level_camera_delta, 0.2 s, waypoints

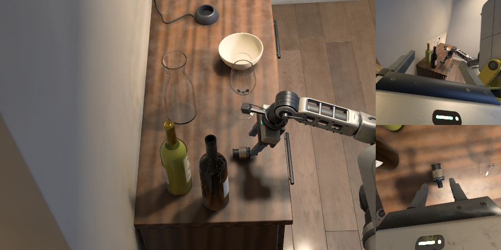R 73 1439 1062, -41 91 10, 2 -11 99, 53. L 148 1032 403, -31 7 95, 94 12 30, 110. Camera 1520, -7 78 62, 100 8 0

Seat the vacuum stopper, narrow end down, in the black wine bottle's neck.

R478551506499499501500 L500500500
